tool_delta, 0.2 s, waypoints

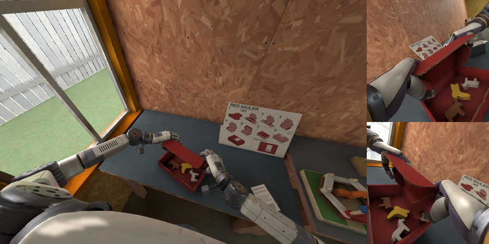R 101 601 293, -34 83 44, -3 -48 88, 52, tips 14 13 125, 21 80 125, 4 80 125, -13 81 122, -28 83 109. L -50 595 382, 56 83 -7, -78 49 -38, 52, tips 15 -16 124, 21 -87 125, 4 -80 125, -13 -77 122, -27 -79 109. Camera 750, 0 72 70, 100 0 0

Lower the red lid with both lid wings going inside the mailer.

R504491509499498502499t503501499i500500500m500500500r500500500l500500500 L497513511497501501488t500501500i500506500m501500500r500500500l500500500
